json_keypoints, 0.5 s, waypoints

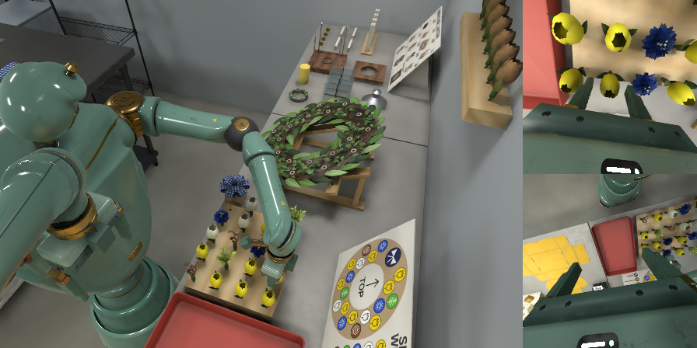R 307 -165 432, 0 0 -100, 0 100 0, 110. L 540 79 84, -5 2 -100, 8 100 1, 57. Base. Camera 662 -338 971, -24 62 -75, 94 35 -1
{"right": {"points": [307.5, -164.7, 551.7, 307.4, -229.7, 431.7, 307.4, -99.7, 431.7]}, "left": {"points": [546.8, 77.1, 204.0, 543.7, 117.3, 84.7, 537.3, 41.0, 83.7]}, "base": [0.0, 0.0, 0.000]}

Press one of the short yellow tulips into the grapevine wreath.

{"right": {"points": [307.7, -164.7, 551.6, 307.6, -229.7, 431.6, 307.6, -99.7, 431.6]}, "left": {"points": [547.4, 77.8, 206.7, 571.9, 101.9, 85.5, 510.0, 56.8, 88.3]}}
